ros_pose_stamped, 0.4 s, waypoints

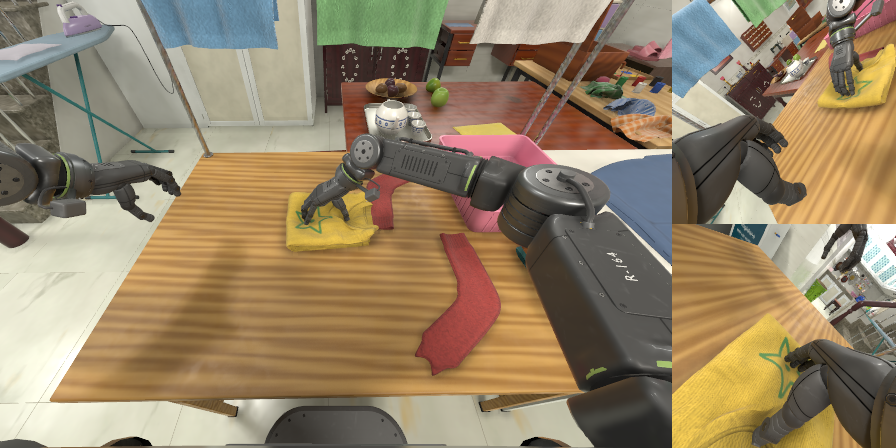R 547 25 799, 0 0 -100, -8 100 0, 81, tips 13 -11 103, 18 89 104, 3 89 105, -10 90 102, -23 88 86. L 464 326 931, 16 -8 -98, -90 41 -18, 50, tips 13 -8 104, 17 -71 105, 3 -70 105, -11 -71 102, -23 -73 92. Base. Head 0 48. Camera 132 1 1246, 67 0 -75, 0 -100 0
right_pose: {position: {x: 0.5469, y: 0.0248, z: 0.7993}, orientation: {x: -0.041, y: 0.999, z: 0.000, w: 0.002}}
right_gripper: {position: 0.0806}
right_thumb: {thumb_x: 0.0127, thumb_y: -0.0111, thumb_z: 0.1027}
right_index: {index_x: 0.0176, index_y: 0.0895, index_z: 0.1041}
right_middle: {middle_x: 0.0034, middle_y: 0.0893, middle_z: 0.1055}
right_ring: {ring_x: -0.0103, ring_y: 0.0903, ring_z: 0.1017}
right_little: {little_x: -0.0234, little_y: 0.0876, little_z: 0.0859}
left_pose: {position: {x: 0.4638, y: 0.3259, z: 0.9313}, orientation: {x: -0.538, y: 0.838, z: -0.076, w: 0.045}}
left_gripper: {position: 0.0500}
left_thumb: {thumb_x: 0.0128, thumb_y: -0.0080, thumb_z: 0.1038}
left_index: {index_x: 0.0174, index_y: -0.0707, index_z: 0.1050}
left_middle: {middle_x: 0.0032, middle_y: -0.0704, middle_z: 0.1050}
left_ring: {ring_x: -0.0108, ring_y: -0.0708, ring_z: 0.1023}
left_little: {little_x: -0.0234, little_y: -0.0726, little_z: 0.0916}
base: {forward: 0.0000, left: 0.0000, turn_left: 0.000}
head: {pan: 0.001, tilt: 0.839}

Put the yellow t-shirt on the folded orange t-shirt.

right_pose: {position: {x: 0.5390, y: 0.0476, z: 0.7987}, orientation: {x: -0.032, y: 0.999, z: -0.001, w: 0.001}}
right_thumb: {thumb_x: 0.0137, thumb_y: -0.0081, thumb_z: 0.1037}
right_index: {index_x: 0.0177, index_y: 0.0891, index_z: 0.1048}
right_middle: {middle_x: 0.0026, middle_y: 0.0896, middle_z: 0.1047}
right_ring: {ring_x: -0.0103, ring_y: 0.0904, ring_z: 0.1017}
right_little: {little_x: -0.0233, little_y: 0.0876, little_z: 0.0860}
left_pose: {position: {x: 0.4638, y: 0.3259, z: 0.9312}, orientation: {x: -0.538, y: 0.838, z: -0.076, w: 0.045}}
left_thumb: {thumb_x: 0.0129, thumb_y: -0.0080, thumb_z: 0.1038}
left_index: {index_x: 0.0174, index_y: -0.0709, index_z: 0.1050}
left_middle: {middle_x: 0.0033, middle_y: -0.0701, middle_z: 0.1049}
left_ring: {ring_x: -0.0107, ring_y: -0.0709, ring_z: 0.1023}
left_little: {little_x: -0.0234, little_y: -0.0724, little_z: 0.0915}
base: {forward: 0.0000, left: 0.0002, turn_left: 0.000}
